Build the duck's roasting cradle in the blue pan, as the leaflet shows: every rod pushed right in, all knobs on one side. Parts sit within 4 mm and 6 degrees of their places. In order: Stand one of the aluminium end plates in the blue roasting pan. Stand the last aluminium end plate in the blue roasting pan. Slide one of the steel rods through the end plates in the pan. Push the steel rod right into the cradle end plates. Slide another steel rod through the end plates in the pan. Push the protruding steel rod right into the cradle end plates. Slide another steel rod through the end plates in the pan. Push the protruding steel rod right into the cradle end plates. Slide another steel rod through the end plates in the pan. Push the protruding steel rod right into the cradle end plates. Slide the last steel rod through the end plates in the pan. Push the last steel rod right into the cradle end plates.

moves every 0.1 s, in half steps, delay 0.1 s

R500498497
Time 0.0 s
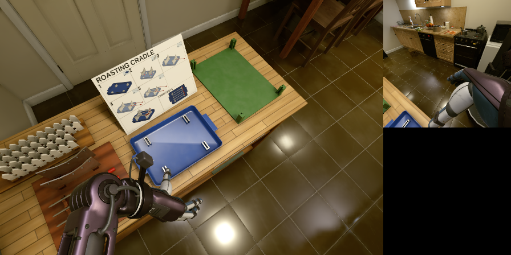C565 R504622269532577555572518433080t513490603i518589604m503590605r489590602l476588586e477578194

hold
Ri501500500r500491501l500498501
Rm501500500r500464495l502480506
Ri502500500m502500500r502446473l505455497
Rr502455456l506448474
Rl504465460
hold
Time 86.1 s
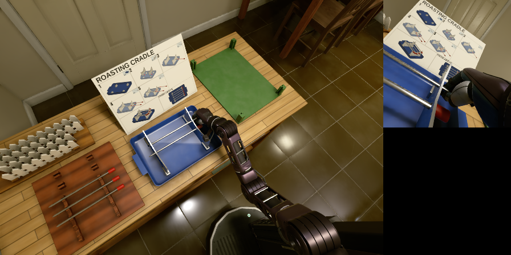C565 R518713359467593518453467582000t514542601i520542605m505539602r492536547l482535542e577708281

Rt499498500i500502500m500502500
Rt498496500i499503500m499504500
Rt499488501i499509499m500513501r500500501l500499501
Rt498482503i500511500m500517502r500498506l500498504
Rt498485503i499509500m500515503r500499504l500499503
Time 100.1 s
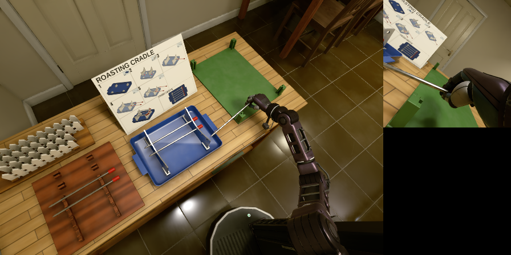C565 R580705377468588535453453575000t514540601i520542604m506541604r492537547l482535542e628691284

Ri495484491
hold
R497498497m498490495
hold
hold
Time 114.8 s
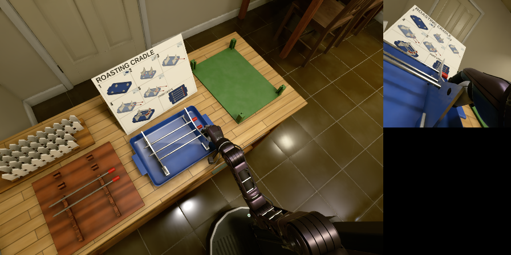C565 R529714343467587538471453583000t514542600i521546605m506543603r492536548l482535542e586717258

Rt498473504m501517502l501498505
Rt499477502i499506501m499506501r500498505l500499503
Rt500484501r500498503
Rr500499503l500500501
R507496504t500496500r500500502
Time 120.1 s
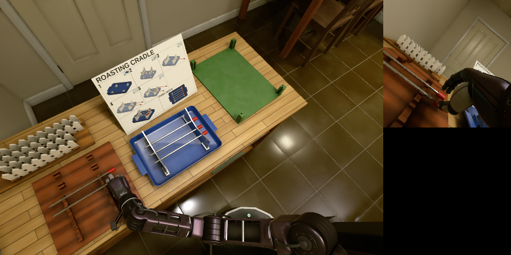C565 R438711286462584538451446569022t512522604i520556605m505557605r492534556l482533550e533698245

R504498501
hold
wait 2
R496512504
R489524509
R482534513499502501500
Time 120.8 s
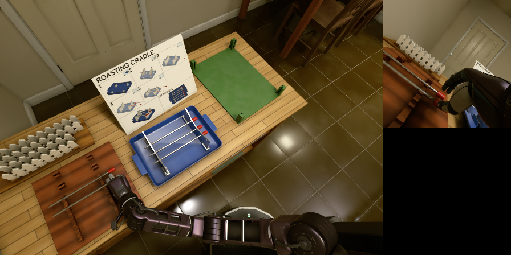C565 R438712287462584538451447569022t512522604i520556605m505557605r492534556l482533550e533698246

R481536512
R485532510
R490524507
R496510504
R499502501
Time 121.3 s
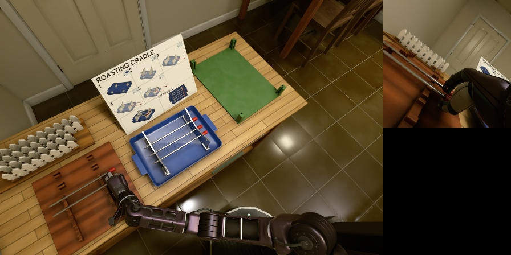C565 R434720289462584538452447570022t512522604i520556605m505557605r492534556l482533550e530695248

hold
hold
Rt500504500i500495500m500495500
hold
Rt500504500i500495500m500495500
Rt500504500i500494500m500495500
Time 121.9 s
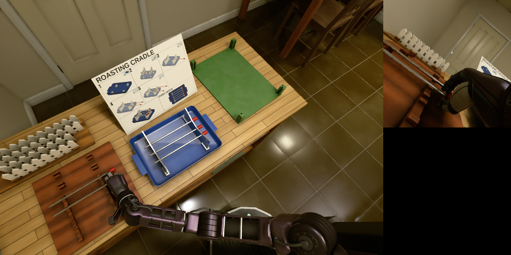C565 R433720290461584538452447570015t512525604i520552605m505553605r492534556l482533550e530694248

Rt500504500i500495500m500495500
Rt500504500i500494500m500495500
Rt500499500i500494500m500499500
Rt500501499i500497499m500498499
Rt501512496i499495497m499493497r500500499l500500499
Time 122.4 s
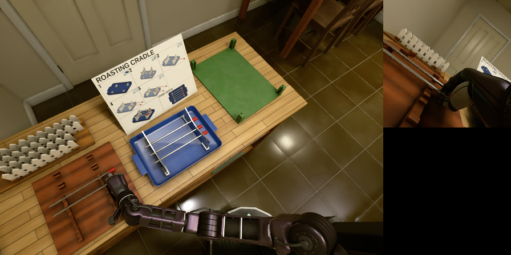C565 R433720290461584538452447570007t513527605i520545606m506549606r492534556l482533550e530694248

Rt502523491i497491495m499489494r500500497l500500498
R503494497t502525489i497489494m499488493
R503478497t502521491m499488494l501500498
R506460500t502512495i499492497m500495498r500500498l501500498
R514436508501500501500t502513494i498491496m500495498r500500498
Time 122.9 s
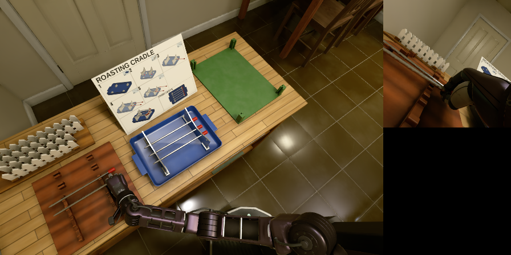C565 R433719289462584538452447570000t513539601i519543604m504542602r492534553l482533548e530694248

R529424519503500503500t503516492i498490496m500494497r500500498l500500498
R553420534504500507500t503520489i497488494m500492495r500500498l500500498
R574426547507502510500t504523486i497487493m500491494r500500498
R585432555510502510500t504523485m501491494r500500498l500500498
R588436558510502510500t506523485i498484492m502492495r500501498
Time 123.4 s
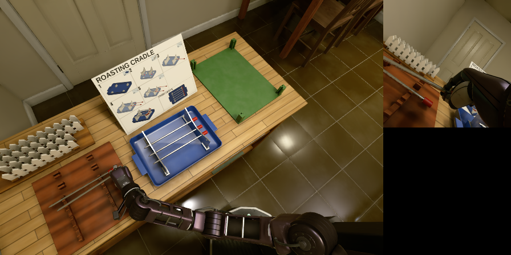C565 R444701297458581541455442568000t511540601i517543604m502540601r492534550l482533545e538702251

R590446562509502508500t505523486
R590456568506502508500l500501499e557526553
R589472578m500491495r500501499
R588484585t505523486i496486493
R585494588499500499500m500490494l500501499
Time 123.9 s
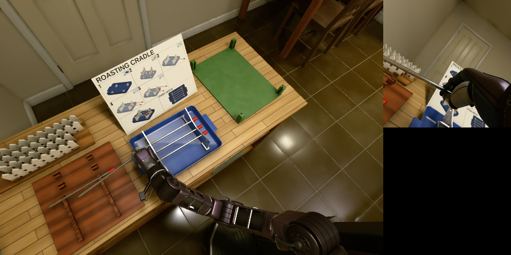C565 R465691313454576545459437565000t513541601i520541604m504540602r492535548l482534543e552708263

R583496589r499501499
R582498588497502500500m499489494
R583498587497502500500m499490494
R583498587t504524485
R585498588499502499500i495485492m499490494e570488560
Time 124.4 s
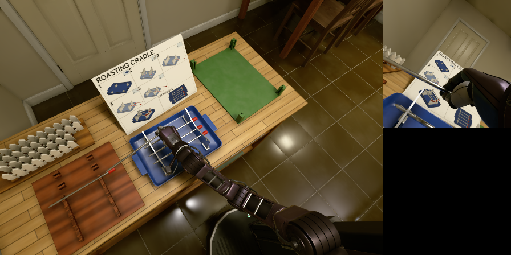C565 R485691335455577544458438566000t513540601i520542605m505539602r491536547l482535543e567708277

R583498587499502499500
R582498588
R582498588497500500500i495486493m499489493
R583498587497500500500
R585498585496502499500
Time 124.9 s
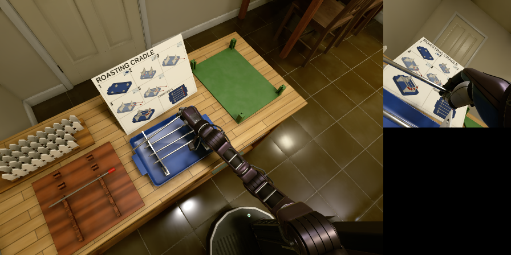C565 R505691357455579543458439568000t513540601i520541604m505539602r491536547l482535543e584703289

R586500584i495485492m499490494
R589500581496502499500
R594502575494502500500
R598504571493504502500i495486493
R598506568492504500500m499489493
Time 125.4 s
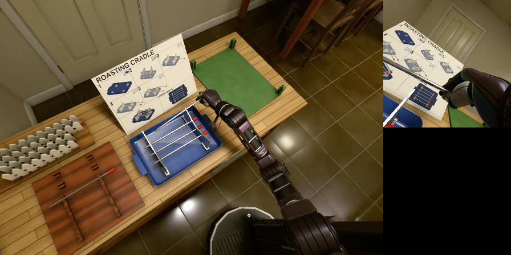C565 R526691376456581540458442570000t513540601i521541604m505539602r491536547l482535543e599695297

R597506566492504500500
R597506566492504500500
R600506566492504500500
R600508566492504500500m499490494
R595516562492504500500
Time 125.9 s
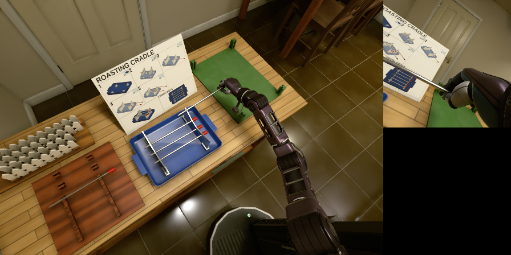C565 R550694393457583535461448576000t513540601i520541605m504538602r491536547l482535543e611683304

R584528554493502502500
R553546534494502500500m499489493
R523558513t504525485
R499554499
R494538495
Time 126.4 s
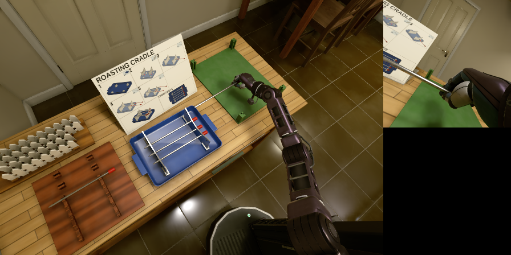C565 R564703402457585532462451579000t513540601i520541605m505538602r491536547l482535543e608681306

R494518495
Rt504525484
R498498496
hold
Ri495485493
hold
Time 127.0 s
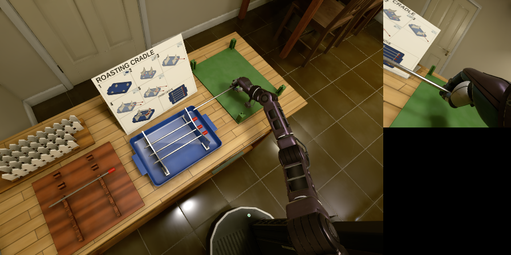C565 R564707402457585532462451579000t513541601i520542605m505538602r491536547l482535543e608682306

hold
hold
hold
R497496494
hold
R497498494
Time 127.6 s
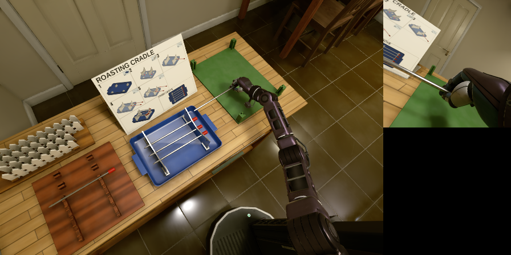C565 R564707402457585532462451579000t513540601i521542605m505538602r491536547l482535543e608682306

Rt505525484
hold
hold
R487498490499502501500
R475500482499506501500
R474500481i494484492
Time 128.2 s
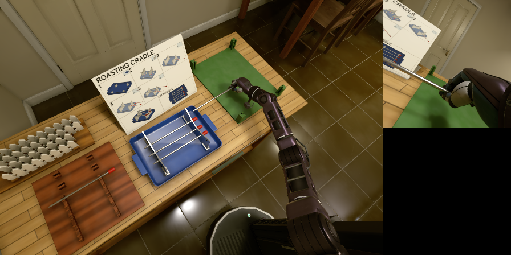C565 R561708401458585532463452580000t513540601i521542605m505538602r491536547l482535543e608683305

R481498485500504503500
R488498492
R494498495i494485492
R497498497500500500500
hold
Ri494486493
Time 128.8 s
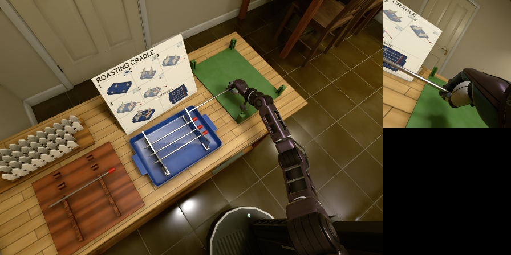C565 R559708399458584533465451580000t513540601i521541605m505538602r491536547l482535543e608684304

R498496496
Rt506525484
Ri494486493
hold
R500498497
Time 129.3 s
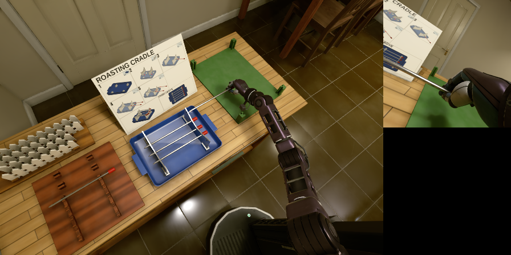C565 R559708399458584533465451580000t513541601i521541605m505538602r491536547l482535543e608684303

R500498497501502499500t504525484i494484492
R500498497
hold
Ri494485492
hold
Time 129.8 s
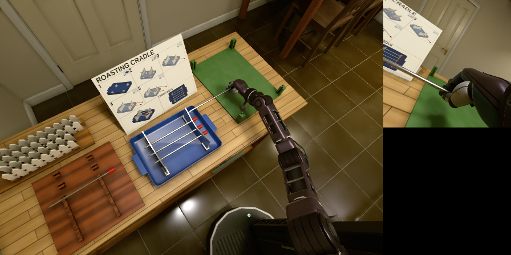C565 R559708399458584534466451580000t513541601i521541605m505538602r491536547l482535543e608685303

hold
Ri494486493
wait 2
R498498496500502500500t505525484
R497498494
R493498493
R488498489
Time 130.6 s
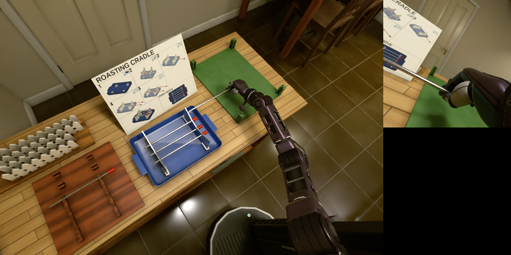C565 R559708399459584534466451580000t513541601i521541605m505538602r491536547l482535543e608685303

R483498486
R480498484
R485496486
hold
hold
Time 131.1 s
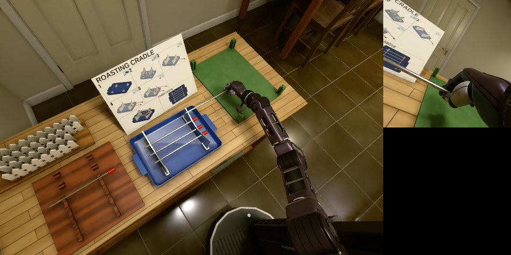C565 R555708397459584534466451580000t513541601i521541605m505538602r491536547l482535543e608687302

hold
R478498485
R455500469
R429500450
R413498438
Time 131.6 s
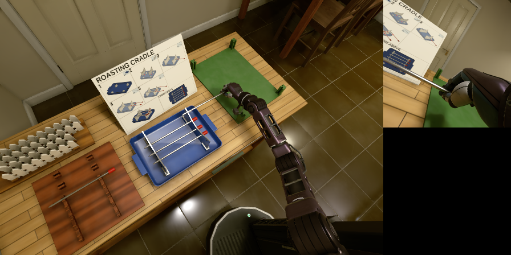C565 R550708393459585534466451580000t513541601i521541605m505538602r491536547l482535543e607689301

R403498431500500500500
R400498431
R402498432t506525484i494485492
R403498434
R419498443i494484492
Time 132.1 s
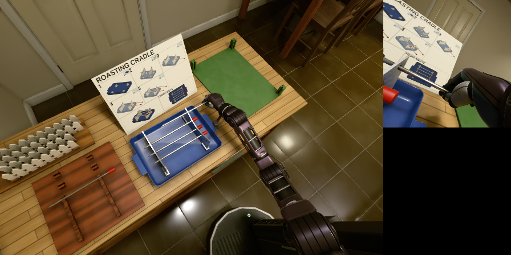C565 R525708376459585535466451580000t513541601i520541605m505538602r491536547l482535543e591702291

R438498455t504525484m499490494
R461498471
R478498482
R490498490
hold
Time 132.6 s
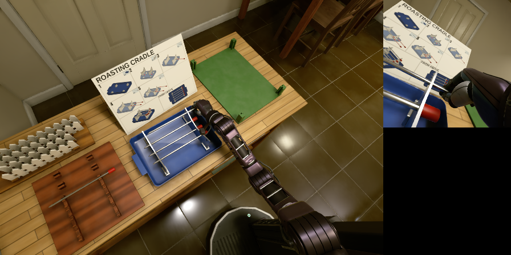C565 R516708370459585534466451580000t513541601i520542605m505538602r491536547l482535543e584704288

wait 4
R501498499
hold
R501500499
hold
hold
Ri494483491
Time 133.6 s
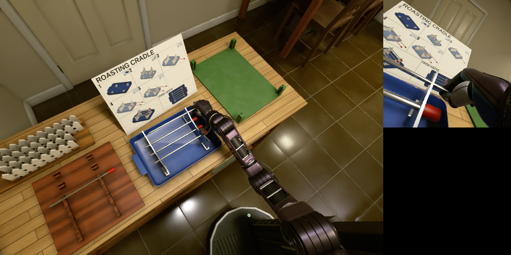C565 R516708370459585534466451580000t513541601i520542605m505538602r491536547l482535543e584704288

R497498497
R493496493
R490496490i494486493
R488496489
R487498488
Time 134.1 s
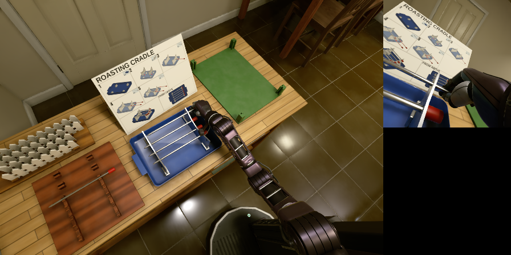C565 R515708369459585534466451580000t513541601i521540605m505538602r491536547l482535543e583704288

R484498488t504525484i494487493m499489493
R487498488
hold
Ri495486493m499490494
Ri495485492
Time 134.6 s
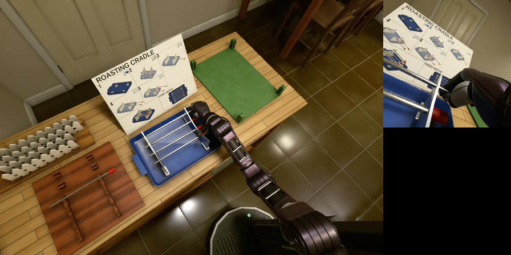C565 R513708368459585534466451581000t513541601i520541605m504538602r491536547l482535543e582705287

hold
hold
R501496499i495484492
R507496504
R511498505
R511498505
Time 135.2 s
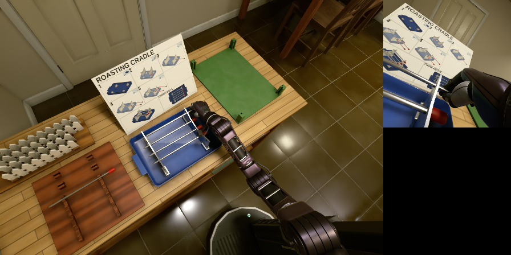C565 R514708368459585534466451580000t513541601i520541605m505538602r491536547l482535543e583705287

hold
R503498500
hold
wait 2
R500498500501500499500
R501498501
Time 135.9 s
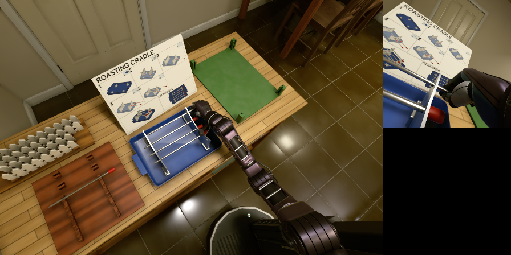C565 R515708369459585534466451580000t513541601i520541605m505538602r491536547l482535543e583704288

R501498501
R501498501500502500500
hold
hold
hold
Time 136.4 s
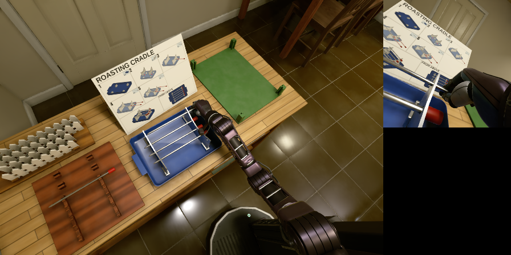C565 R515708370460585535466451580000t513541601i520541605m505538602r491536547l482535543e583704288

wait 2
R500498494
R498498493
R493498490
R488498489
R483498486
R483498486i495484492
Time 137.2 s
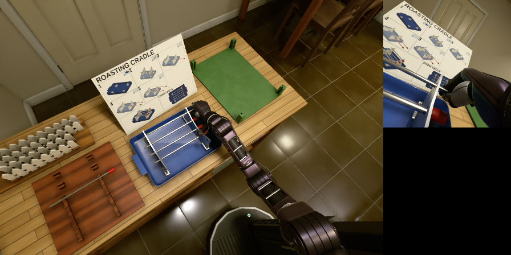C565 R513708368460585535466451580000t513541601i520541605m505538602r491536547l482535543e582705287

R488496489
hold
R498498496
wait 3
Rt503520489i496488494m499492495
Rt501507497i499496498m500497498
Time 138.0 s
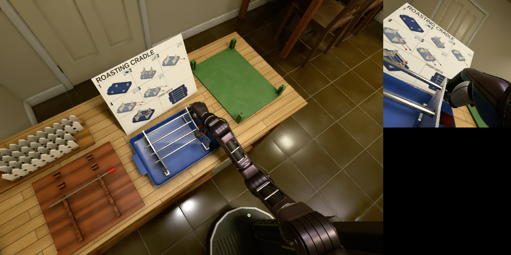C565 R512708367460585535466451580000t513541601i520542605m505538602r491536547l482535543e580705286

Rt500499500i500501500m500501500
Rt500497500i499504500m500503500
Rt499495500i499505500m500505500
Rt499487502i499509499m500515501r500498502l500499503
Rt499486503i499511500m500517503r500499502
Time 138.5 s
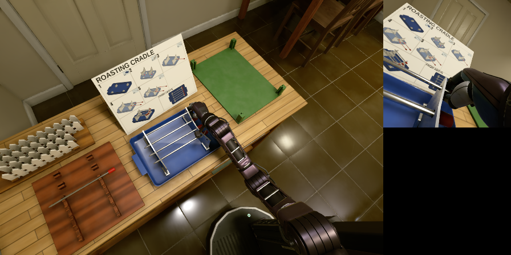C565 R512708367460585535466451580000t514538601i521546605m505540602r491536547l482535543e580705286

Rt499487503i500509500r500498505l501498505
Rm500506502r500499503l500499502
Rt500496501
R501498501i500501500r501499503l500500501
R513496510
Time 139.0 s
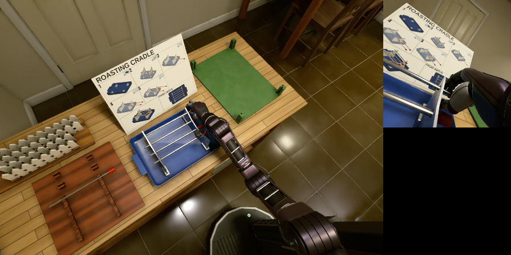C565 R512708367460585535467451580020t513523604i520556605m505557605r491534552l481533547e580705286

R528492520501498499500t500499500
R543486533500490500500r500501502l501500503
R551480539500482503500
R538476533499478504500
R513474518499478504500
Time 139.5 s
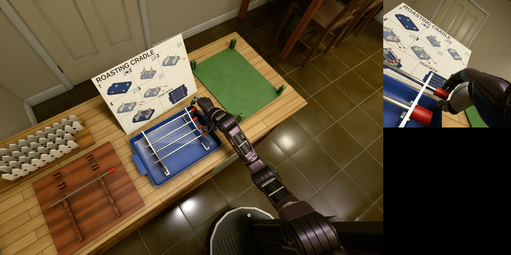C565 R519706373458585533462451578022t513522605i520556605m505557605r492534555l482533550e588701292

R484480496499478504500
R468488481500480503500
R465496476500488503500
R471498478
R478498485
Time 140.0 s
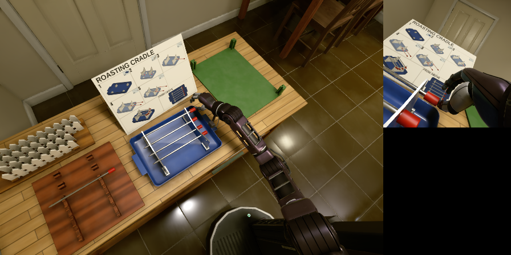C565 R516702372450583524451450572022t513522605i520556605m505557605r492534556l482533550e593696298

R487500490
hold
hold
hold
hold
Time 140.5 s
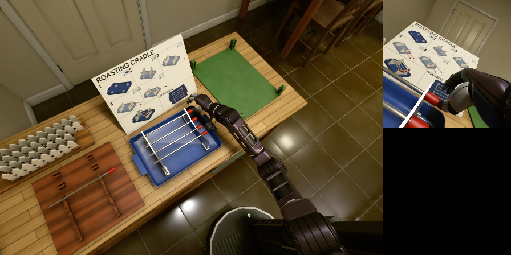C565 R513702371450583524451450572022t512522604i520556605m505557605r492534556l482533550e591696297

R516486507
R526470513504500501500
R516448504513500507500
R490442482520500514500
R455454449520502511500
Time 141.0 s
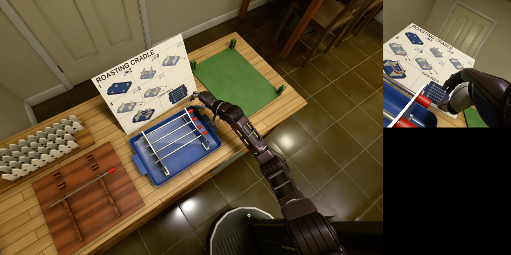C565 R516696373448581528453445569022t513522605i520556605m505557605r492534556l482533550e594696298

R430474423516504504500
R417492411511504500500
R414496408507504498500
R415498406506504497500
R415498406506504497500
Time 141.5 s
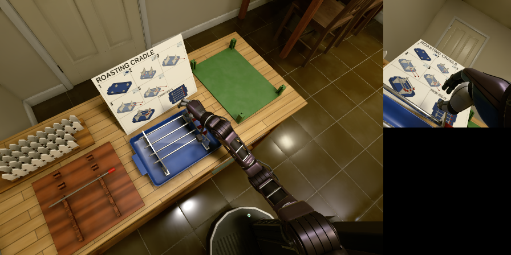C565 R501691357447576538456437564022t513522605i520556605m505557605r492534556l482533550e582704288

R415500406506504497500
R417500408506504497500
R417498408506504497500
R415498406506504497500
R414500408506504497500
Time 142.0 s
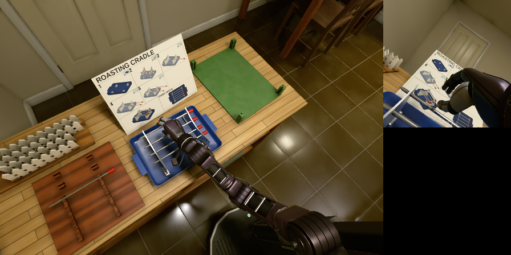C565 R479691333451575544457435563022t513522605i520556605m505557605r492534556l482533550e559709269

R415502409506504497500
R414510411504502496500
R414518416501502496500
R413534423497502494500
R413544429493500493500
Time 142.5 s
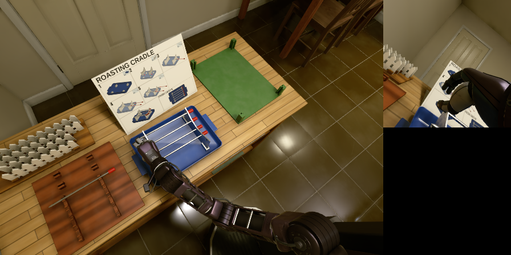C565 R458694313455575547457435562022t513522605i520557605m505557605r492534556l482533550e543705251

R413554435490500493500e448464465
R416556440490500493500
R428552448490500493500
R439544457491498495500
R455532466493498496500
